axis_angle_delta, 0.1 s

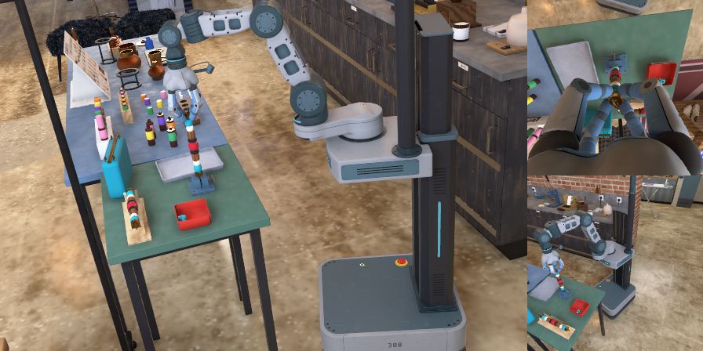R 605 45 266, 0 0 -100, 54 84 0, 20, tips 0 -19 156, 21 0 156, 0 20 156, -19 0 157. Base. Camera 172 1873 1013, 10 -87 -47, -99 -5 -12

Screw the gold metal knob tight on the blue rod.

position: 0.1 0.1 0.1; rotation: 0.00 0.00 -1.00 27.5; gripper: 0.5; thumb: 0.0 0.8 -0.4; index: -1.4 0.0 -0.6; middle: 0.0 -1.2 -0.5; ring: 1.4 0.0 -0.6
base: 0.0 0.0 0.0
